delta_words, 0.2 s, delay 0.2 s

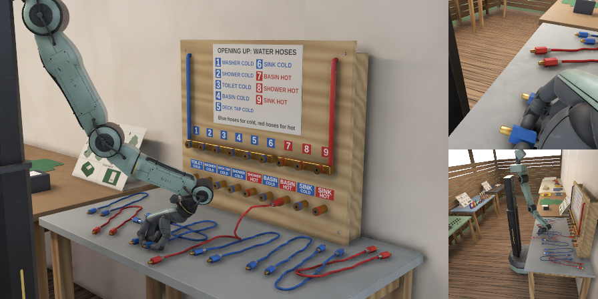R -249 685 1737, -33 87 -36, -73 1 68, 4, tips 22 38 128, 26 69 128, 8 52 83, -13 49 74. Base. Camera 683, 0 20 98, 100 1 0

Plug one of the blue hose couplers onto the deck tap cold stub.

R down 1 ccw 1 tipleft 1 close 4t503524488i502480490m500500495r500501496 B500500500
